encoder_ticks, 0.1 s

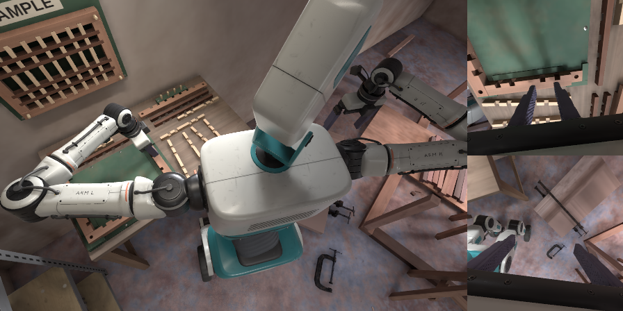R joints 46 117 -22 138 -58 93 -146, 225 -370 1039, 0 0 -100, 0 -100 0, 128. L joints 92 83 -100 123 91 -73 154, 365 320 871, 7 -19 -98, 91 42 -1, 39. Torso joints 340. Base. Camera -162 194 1729, 45 -19 -87, -24 -97 9
2572,3381,1797,3622,1391,3106,381,128,3096,2993,906,3452,3088,1220,3800,39,340,0,0,2048

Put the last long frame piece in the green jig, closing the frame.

2572,3380,1796,3622,1391,3106,381,128,3088,2870,922,3351,3088,1202,3819,39,340,0,0,2048
